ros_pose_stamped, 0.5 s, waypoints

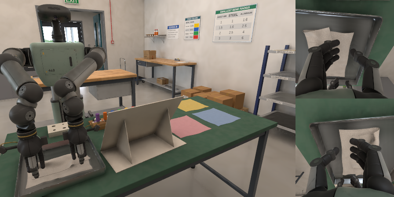R 700 -113 63, 0 1 -100, -99 -14 0, 27, tips 0 -24 145, 23 21 147, 0 22 146, -23 22 146. L 678 51 62, 1 0 -100, 99 12 1, 27, tips 0 23 145, 23 -21 147, 0 -21 146, -23 -22 146. Base. Camera 1412 62 537, -88 37 -30, 38 92 0
right_pose: {position: {x: 0.6998, y: -0.1128, z: 0.0633}, orientation: {x: -0.754, y: 0.656, z: 0.004, w: 0.002}}
right_gripper: {position: 0.0275}
right_thumb: {thumb_x: 0.0000, thumb_y: -0.0235, thumb_z: 0.1451}
right_index: {index_x: 0.0230, index_y: 0.0215, index_z: 0.1465}
right_middle: {middle_x: 0.0000, middle_y: 0.0216, middle_z: 0.1465}
right_ring: {ring_x: -0.0230, ring_y: 0.0215, ring_z: 0.1465}
left_pose: {position: {x: 0.6783, y: 0.0509, z: 0.0622}, orientation: {x: 0.662, y: 0.750, z: 0.003, w: 0.001}}
left_gripper: {position: 0.0266}
left_thumb: {thumb_x: 0.0000, thumb_y: 0.0229, thumb_z: 0.1450}
left_index: {index_x: 0.0230, index_y: -0.0215, index_z: 0.1467}
left_middle: {middle_x: 0.0000, middle_y: -0.0214, middle_z: 0.1465}
left_ring: {ring_x: -0.0230, ring_y: -0.0217, ring_z: 0.1464}
base: {forward: 0.0000, left: 0.0000, turn_left: 0.000}

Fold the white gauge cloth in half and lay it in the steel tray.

right_pose: {position: {x: 0.6983, y: -0.1138, z: 0.0629}, orientation: {x: -0.754, y: 0.657, z: 0.003, w: 0.002}}
right_gripper: {position: 0.0281}
right_thumb: {thumb_x: 0.0000, thumb_y: -0.0240, thumb_z: 0.1450}
right_index: {index_x: 0.0230, index_y: 0.0217, index_z: 0.1465}
right_middle: {middle_x: 0.0000, middle_y: 0.0219, middle_z: 0.1464}
right_ring: {ring_x: -0.0230, ring_y: 0.0224, ring_z: 0.1464}
left_pose: {position: {x: 0.6769, y: 0.0511, z: 0.0608}, orientation: {x: 0.661, y: 0.750, z: 0.003, w: 0.001}}
left_gripper: {position: 0.0281}
left_thumb: {thumb_x: 0.0000, thumb_y: 0.0232, thumb_z: 0.1450}
left_index: {index_x: 0.0230, index_y: -0.0217, index_z: 0.1466}
left_middle: {middle_x: 0.0000, middle_y: -0.0216, middle_z: 0.1464}
left_ring: {ring_x: -0.0230, ring_y: -0.0219, ring_z: 0.1464}
base: {forward: -0.0001, left: -0.0002, turn_left: 0.000}
